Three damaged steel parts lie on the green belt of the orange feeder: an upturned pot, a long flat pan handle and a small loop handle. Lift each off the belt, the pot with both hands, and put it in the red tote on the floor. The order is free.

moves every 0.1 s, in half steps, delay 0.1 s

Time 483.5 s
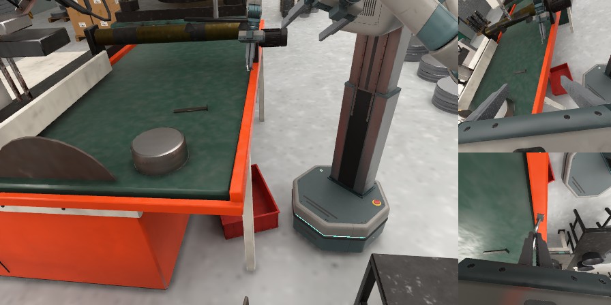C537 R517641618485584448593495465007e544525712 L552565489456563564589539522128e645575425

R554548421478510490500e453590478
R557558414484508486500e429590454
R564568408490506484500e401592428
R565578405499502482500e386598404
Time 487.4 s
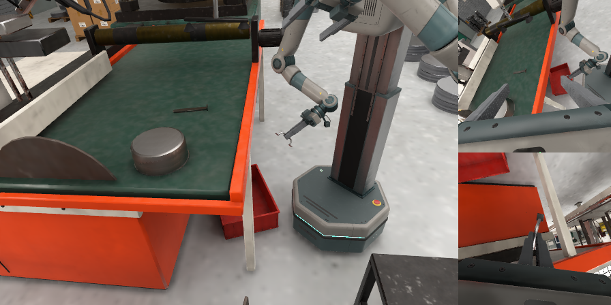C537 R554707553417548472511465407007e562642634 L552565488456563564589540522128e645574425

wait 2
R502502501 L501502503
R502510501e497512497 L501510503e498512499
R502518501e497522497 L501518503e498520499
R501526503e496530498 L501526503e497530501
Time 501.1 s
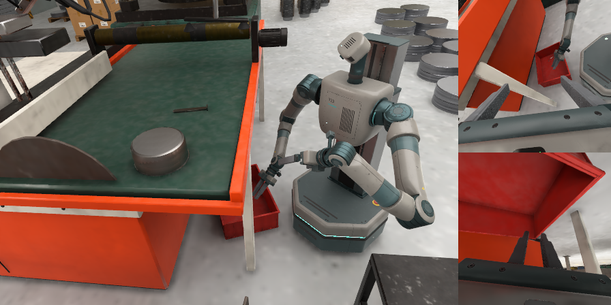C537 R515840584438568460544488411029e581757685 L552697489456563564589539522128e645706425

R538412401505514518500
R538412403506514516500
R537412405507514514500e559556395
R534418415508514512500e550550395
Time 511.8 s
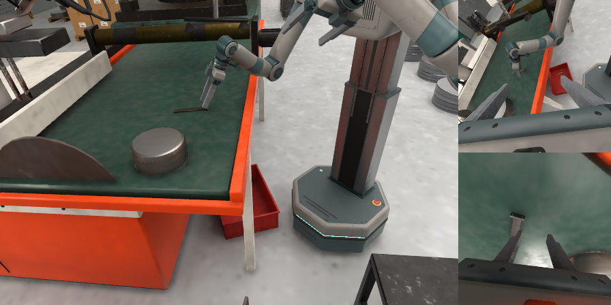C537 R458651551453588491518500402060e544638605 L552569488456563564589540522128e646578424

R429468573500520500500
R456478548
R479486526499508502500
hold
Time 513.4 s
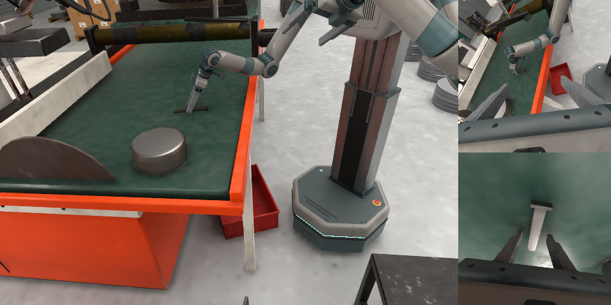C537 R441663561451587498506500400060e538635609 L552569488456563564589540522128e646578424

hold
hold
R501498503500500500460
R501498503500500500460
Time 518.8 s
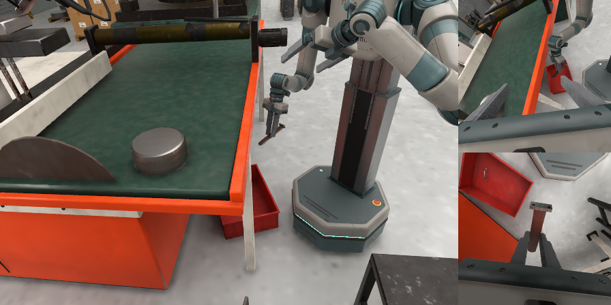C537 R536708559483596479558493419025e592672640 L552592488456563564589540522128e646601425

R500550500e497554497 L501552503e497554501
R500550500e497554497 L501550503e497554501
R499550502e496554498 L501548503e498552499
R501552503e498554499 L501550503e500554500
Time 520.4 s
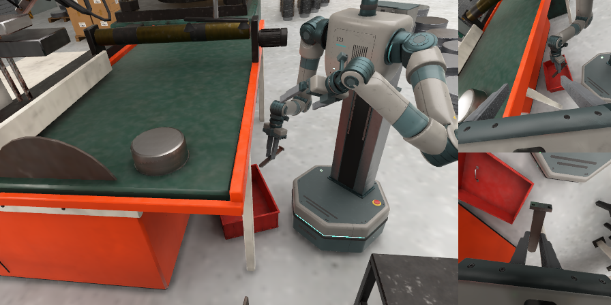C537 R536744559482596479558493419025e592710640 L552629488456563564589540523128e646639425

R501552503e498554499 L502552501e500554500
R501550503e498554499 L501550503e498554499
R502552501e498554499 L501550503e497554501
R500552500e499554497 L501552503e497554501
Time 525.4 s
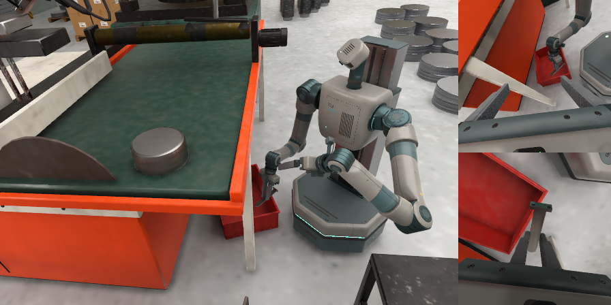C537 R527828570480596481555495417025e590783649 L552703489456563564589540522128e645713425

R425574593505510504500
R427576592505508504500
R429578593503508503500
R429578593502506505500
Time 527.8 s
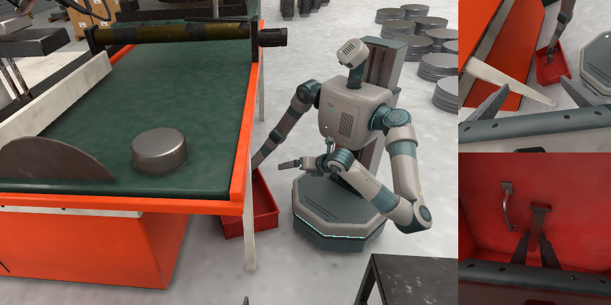C537 R478899642454587482536500407025e561774657 L552703489456563564589540522128e645713425

R502500501
hold
hold
hold
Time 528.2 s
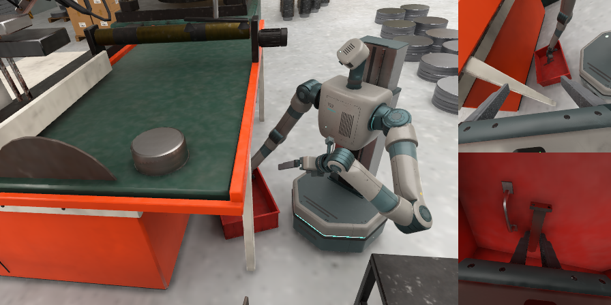C537 R478899642454587482536500407025e561774657 L552704489456563564589540522128e645713425

R502500501500500500522
hold
hold
hold
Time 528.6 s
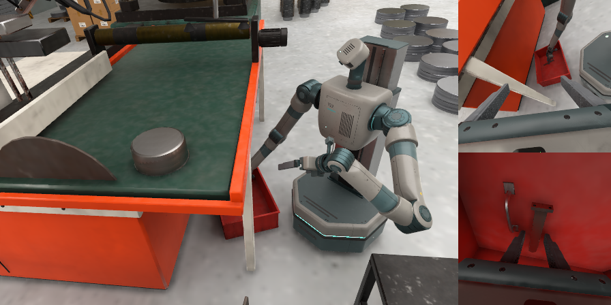C537 R478899643454587482536500407047e561774658 L552704489456563564589539522128e645713425

R501488492 L504496502498496499500
R500466485 L506492501498488495500
R495442478498498499500 L509486500495480491500
R488422459497496501500 L513482501495470487500
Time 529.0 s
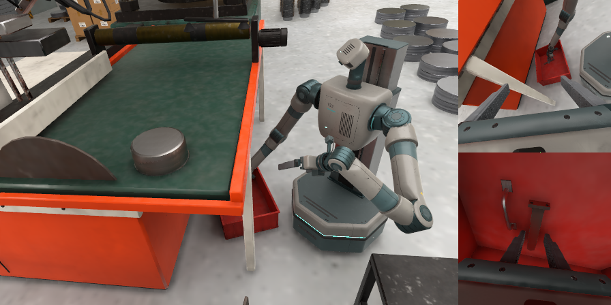C537 R478897641455587482537500407047e563774659 L552703489455564562589538525128e645712424

R483412437497494503500 L515478500494464484500
R482412415497490503500 L517476501493460481500
R483418402497488503500 L518472499494458480500
R488428391497486503500 L519472502496458480500
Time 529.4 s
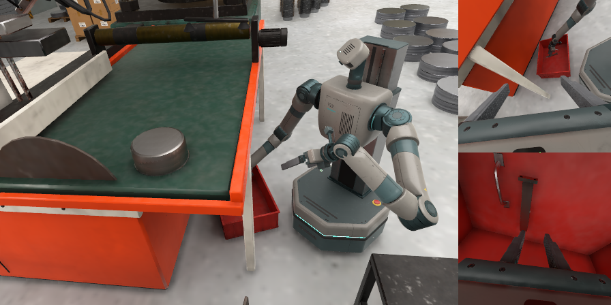C537 R475883631455587479540499408047e570774665 L555700489450571549585531542128e646705422

R494434383496486505500 L519472502497458479500
R500438379496486505500 L519474502498458479500
R510442377496486505500 L521474503499460478500
R521446376498484504500e521522459 L521472503499460478500
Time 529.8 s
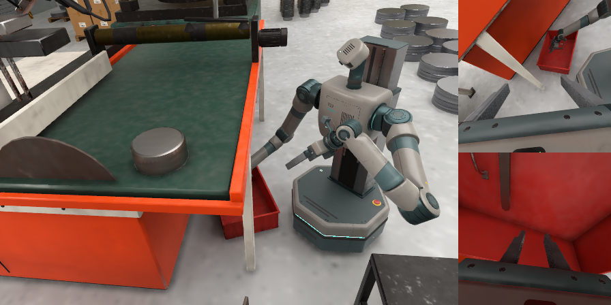C537 R475871609455585473548498412047e573776661 L558695489449579534574521564128e642693421

R533448379500484504500 L523472504499460478500
R545450382502484505500 L523470504501458478500
R556450387501484507500 L524470504504458477500
R565452391502484505500 L524470504505460478500
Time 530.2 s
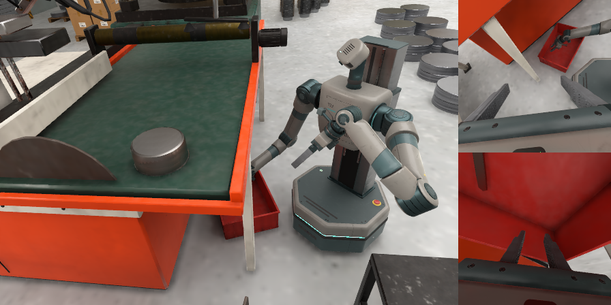C537 R480864591455584470555500417047e577779655 L561691489452584524561513578128e639684421

R572450394504484506500 L524472504505460478500
R576448396504484506500 L523472506505460478500e491430505
R579446400506484505500 L523470506507462479500e501418507
R579444404506484505500 L525470507509462480500
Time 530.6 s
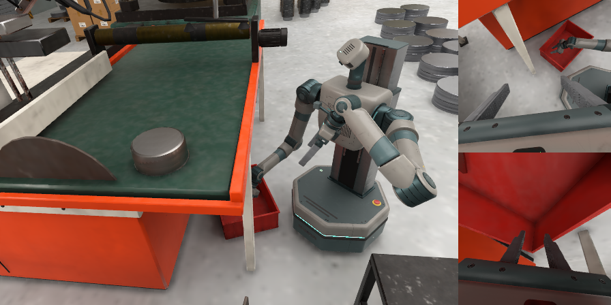C537 R492856574455584468563503422047e585782649 L565687490458589516542503590128e635674422

R581442405507484503500 L525470507511462481500
R580440407507484503500 L523470508511462481500
R575436407506484501500 L522470510513462482500e505444509
R573432408507484499500 L522470510513464482500e516438507
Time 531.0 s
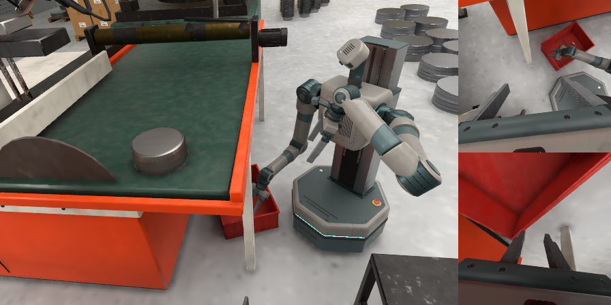C537 R507845556457584468570509429047e594785640 L569681491466593513519493598128e635660424

R567430410507486499500 L522470510515464482500e520446505
R559434419507486499500 L520474509513468486500
R546446433505488498500 L516478507511474490500
R530464459 L511486505507484494500
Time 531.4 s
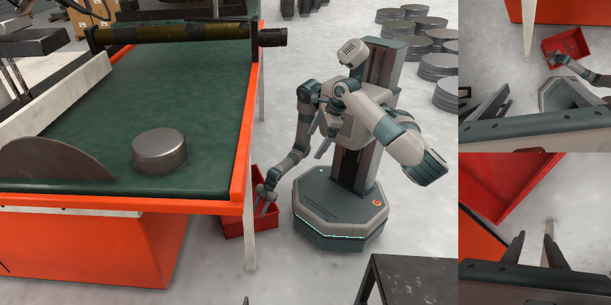C537 R516835543460586468575511435047e595786633 L572677492471595515500485599128e637654425

L506492505
L503496503501498498500
hold
hold
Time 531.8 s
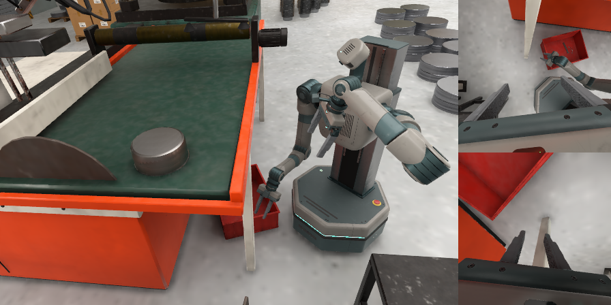C537 R519832539461586468577511437047e595787629 L573676493473595515495483598128e638652425

hold
hold
L501498503
hold
L503498503
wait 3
L501496503
R500494500 L499494502
R500488500e501492494 L499488502e500492500
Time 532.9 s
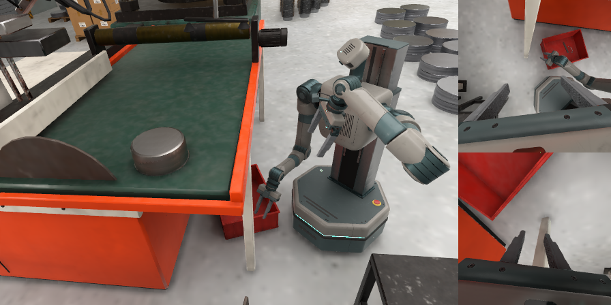C537 R519832539461586468577511437047e595787629 L573676493473595515495483598128e638652425

R500480500e501482494 L501480503e500484500
R500472500e500472496 L501472503e501474498
R502464501e499464497 L501464503e501466498
R502456501e499456497 L502456501e501460498
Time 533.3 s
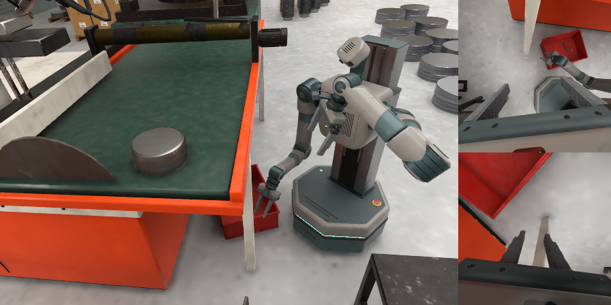C537 R519830539461586468577511437047e595784628 L573673493473595515495483598128e638649425

R502448501e499450497 L502448501e500452500
R500442500e497448497 L502440501e500448500
R499438502e497448497 L501436503e497444501
R499438502e497448497 L501438503e497444501
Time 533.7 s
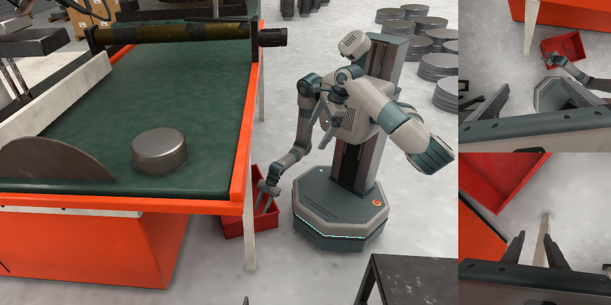C537 R519822539461586468577511437047e595777628 L573665493473595515495483598128e638641425

R500440500e497448497 L499440502e497446501
R500442500500500500500e497448497 L499444502e500448500
R500448500e497448497 L501448503e500452500
R500448500e498448499 L501448503e500452500
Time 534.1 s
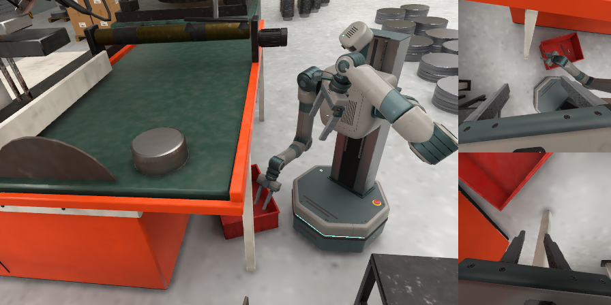C537 R519812539461586468577511437047e595768628 L573655493473595515495483598128e638632426

R502448501e498448499 L501448503e500452500
R502448501e498448499 L501448503e500452500
R501448503e498448499 L501448503e501452498
R499446502e499448497 L501446503e500450500
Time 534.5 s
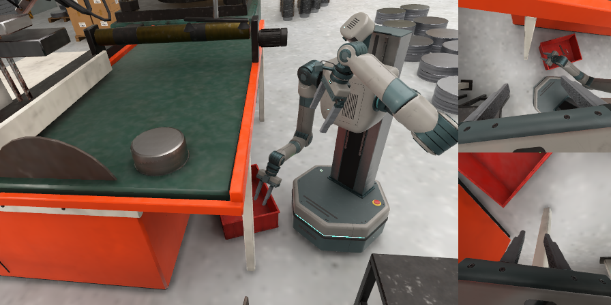C537 R519803539461586468577511437047e595759628 L573647493473595515495483598128e638623426

R499446502e499448497 L501446503e500450500
R500446500e499448497 L501446503e500450500
R500448500e498448499 L501448503e500452500
R500448500e498448499 L501448503e500452500
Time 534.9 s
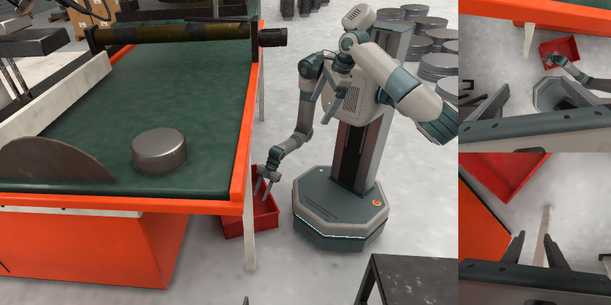C537 R519794539461586468577511437047e595751628 L573638493473595515495483598128e638614426

R502448501e498448499 L502448501e500452500
R502448501e498448499 L502448501e500452500
R502448501e499448497 L501446503e500452500
R500448500e499448497 L501446503e498450499
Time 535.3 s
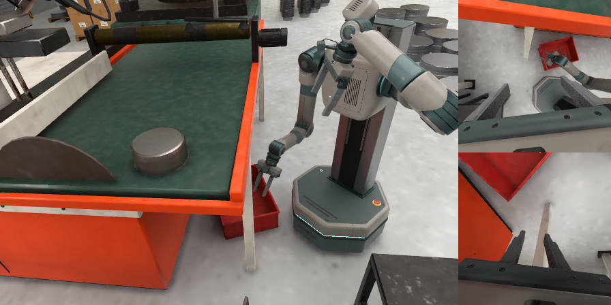C537 R519786539461586468577511437047e595742628 L573630493473595515495483598128e638606425

R499446502e499448497 L501446503e498450499
R499446502e498448499 L501448503e500450500
R502446501e498448499 L501448503e500452500
R502444501e496448498 L501444503e500450500
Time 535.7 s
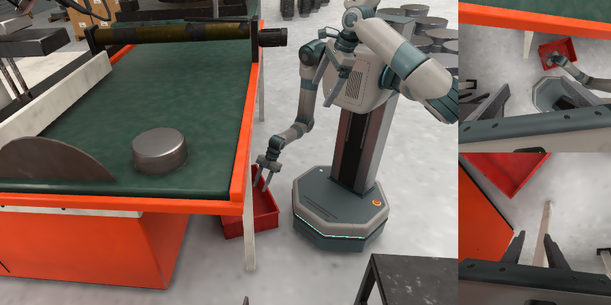C537 R519777539461586468577511437047e595734628 L573621493473595515495483598128e638597425

R502446501e497448497 L501444503e500450500
R499446502e497448497 L501446503e500450500
R499450502e499448497 L501448503e500452500
R500446500e499448497 L501448503e500450500
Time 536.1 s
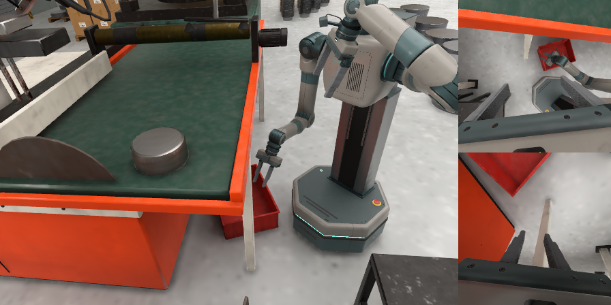C537 R519769539461586468577511437047e595725628 L573612493473595515495483598128e638588426

R502448501e498448499 L501448503e501452498
R502446501e498448499 L501446503e500450500
R501446503e498448499 L501446503e498452499
R499446502e497448497 L501446503e498450499
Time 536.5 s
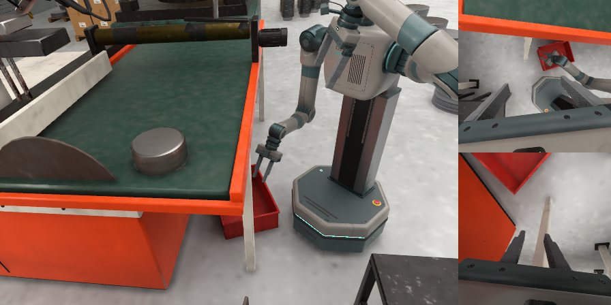C537 R519760539461586468577511437047e595716628 L573604493473595515495483598128e638580425

R499448502e497448497 L501448503e498452499
R500448500e497448497 L501446503e500450500
R502446501e497448497 L501446503e500450500
R502446501e498448499 L501446503e500450500
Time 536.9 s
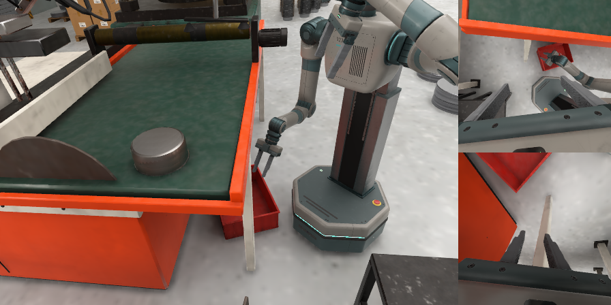C537 R519750539461586468577511437047e595705628 L573594493473595515495483598128e638569426

R502446501e498448499 L501448503e501452498
R501448503e498448499 L501446503e501452498
R499450502e499448497 L501448503e501452498
R499452502e499448497 L501450503e501454498
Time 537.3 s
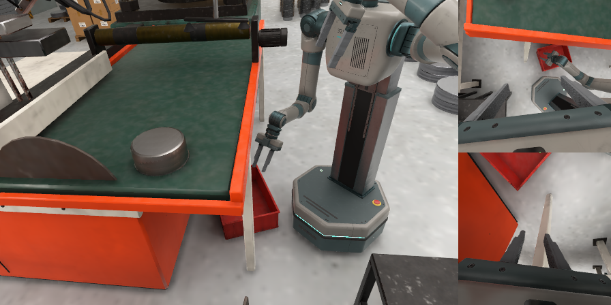C537 R519743539461586468577511437047e595699628 L573586493473595515495483598128e638563425

R502456501e499448497 L501456503e501456498
R502462501e498452499 L501462503e502462496
R502470501e498462499 L501470503e501472498
R501480503e498476499 L501478503e499482497
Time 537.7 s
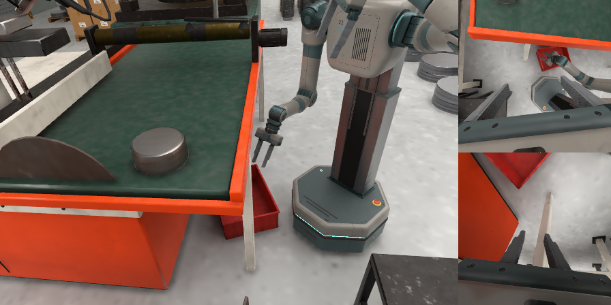C537 R519735539461586468577511437047e595689628 L573578493473595515495483598128e638553425

R501488503
hold
hold
hold
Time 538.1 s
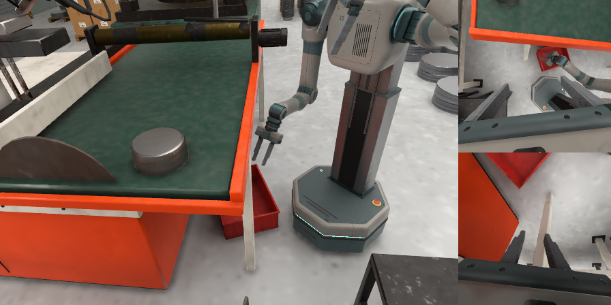C537 R519733539461586468577511437047e596687629 L573577493473595515495483598128e638552425

R506492483501490507504 L497496501499494502500
R510488463504480515508 L492498499498490504496
R515480439504470524500 L487498494498484505500
R519474425505464528504 L484498493497480507500
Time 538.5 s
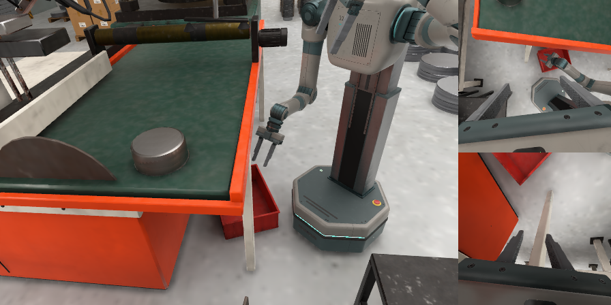C537 R520732536459585466580516442055e595687628 L572577493471595514492483598124e638552425

R521466415503462528500 L480496491495478506500
R522460409501460527503 L480496491495476506495
R523452401501458527500 L479496488498476505500
R524442394502456525504 L477496487498474505500
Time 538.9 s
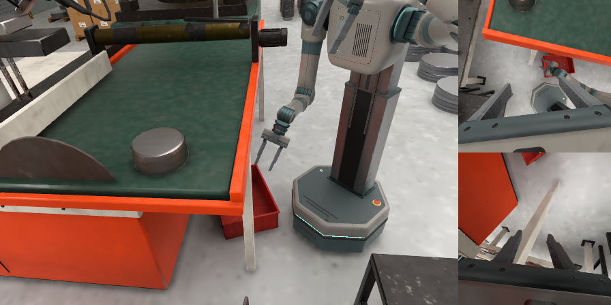C537 R523727521454579458587530461062e592688625 L568576491467594508480485597119e638550426

R525430388501456522500 L476496485499474506500
R524418384502456521504 L477494483499474506496
R522410385501460516500 L477494483499474506500
R519406386503462512500 L478494481500474504500
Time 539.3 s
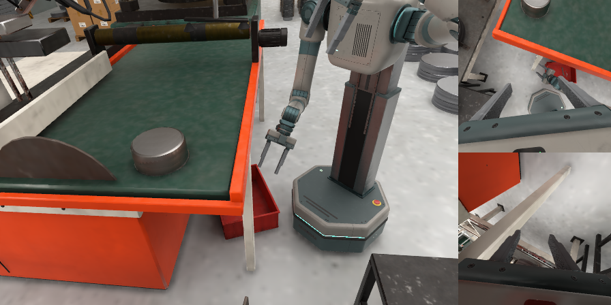C537 R527716502456573448589542484070e584687618 L564576488463593502466484593115e637549426

R515400390505466509500 L480494482500474504500
R511398395507470508500 L480494482503476503500
R509394399511472505500 L480492482505478504500
R505390403512476503500 L480492480505478504500
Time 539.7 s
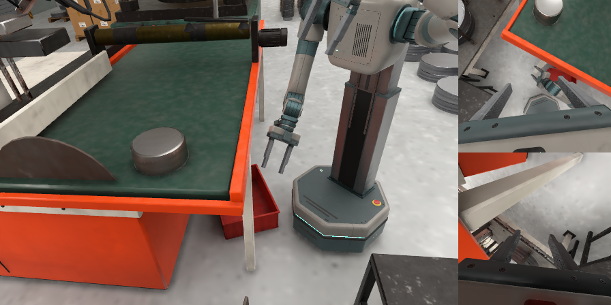C537 R530700484462573443588547502070e572684602 L561575484461592497453483587115e637547427

R500388408514478502500 L481492478506478505500
R496386412516480503500 L481492478506478505500
R489384418519480502500 L479490477509478504500
R483382422523480504500 L479490479509478504500
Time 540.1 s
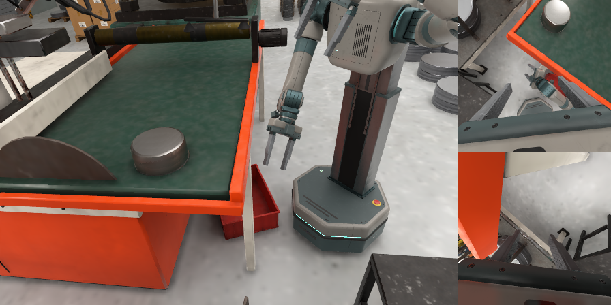C537 R529682468468577445586548518070e561674580 L557574480459591496443478579115e637548427

R473380428523480506500 L479488479509478504500
R464380433526480510500 L478488477508478506500
R451382443528478515500 L477486474507476508500
R440388453528476520500 L475484473507472508500
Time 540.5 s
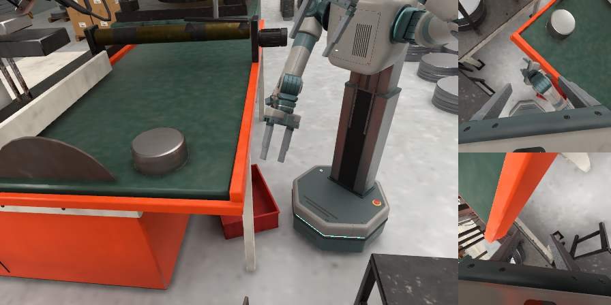C537 R525662455471583453581548535070e550657559 L553573476457590496434472570115e637548427

R425400466529472524500 L474484475506470507500
R413414483527470528500 L472486479506470507500
R401430496524468529500 L472490480504470506500
R393444508522466530500 L472496480505470504500
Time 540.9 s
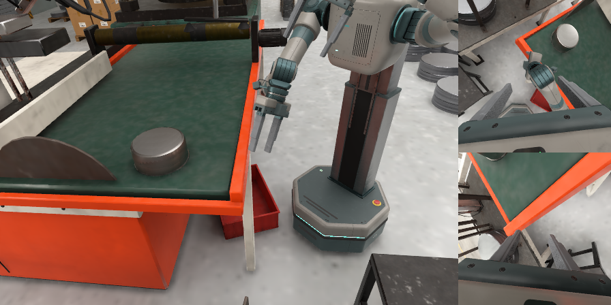C537 R512647449466586463567550555070e539636547 L549571471455589492425467557115e637547427

R387456517520464529500 L471502482505470504500
R381462525519464526500 L470508484505472504500
R379470529520462524500 L471514487505472502500
R379474533521462523500 L470520489505474502500e480504506
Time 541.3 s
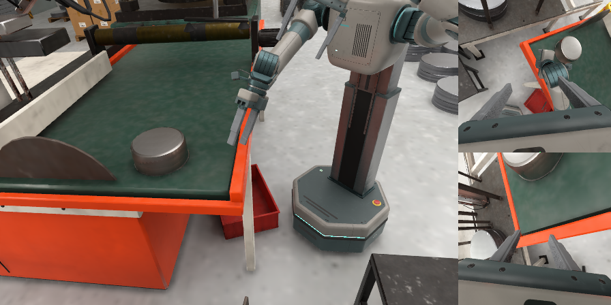C537 R493640451460585465545551573070e528624549 L544572467455588487417464542115e635547428

R380478536523462522500 L471526491508476501500
R382480536524462520500 L471528491508478501500
R385482535524460520500 L472530494508478501500
R388484535524460520500 L472532494510480502500
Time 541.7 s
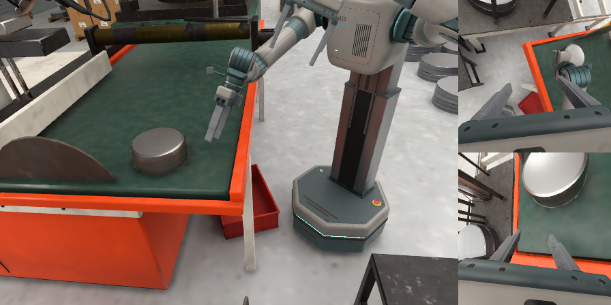C537 R473637457457584468521544587070e518615554 L539576465456589485412462528115e632548429

R389484535523462522500 L472534494510482502500
R392484534525462522500 L474536495510484502500
R397482532524462524500 L474536495509484504500
R400484531524462524500 L475536497509486504500
